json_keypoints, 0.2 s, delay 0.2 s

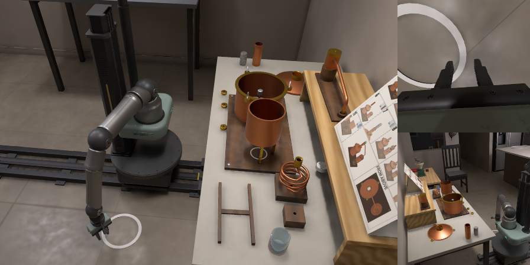R -136 -484 74, 0 0 -100, -64 -77 0, 38. Base. Camera 431 -1342 1596, -7 74 -67, 99 10 1
{"arm": {"points": [-136.2, -484.5, 194.1, -117.5, -462.1, 74.2, -154.6, -506.3, 74.0]}, "base": [0.0, 0.0, 0.000]}

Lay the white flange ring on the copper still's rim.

{"arm": {"points": [-133.6, -483.7, 146.5, -114.8, -461.3, 26.6, -152.0, -505.5, 26.4]}}
